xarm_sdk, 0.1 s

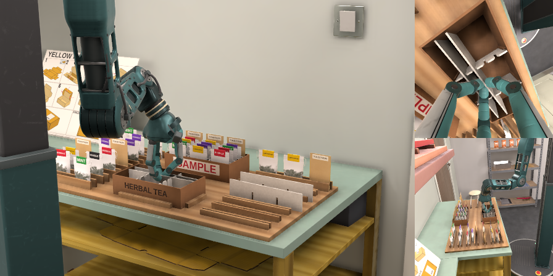R 358 169 61, -7 2 -100, -72 69 6, 0, tips 0 -7 151, 9 5 152, -6 3 151. Base. Camera -599 -1185 614, 61 75 -27, 77 -64 -1
arm.set_servo_cartesian([357.9, 169.4, 61.3, 176.4, -1.7, -133.5])
arm.set_gripper_position(0)
arm.move_thumb(0.0, -7.4, 150.5)
arm.move_index(9.3, 5.4, 151.8)
arm.move_middle(-5.5, 3.2, 151.0)
base.move(0.0, 0.0, 0.0)

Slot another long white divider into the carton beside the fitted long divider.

arm.set_servo_cartesian([357.8, 169.3, 60.3, 176.4, -1.7, -133.5])
arm.move_thumb(0.0, -0.4, 146.5)
arm.move_index(-4.7, -2.6, 142.8)
arm.move_middle(5.4, -2.8, 143.0)
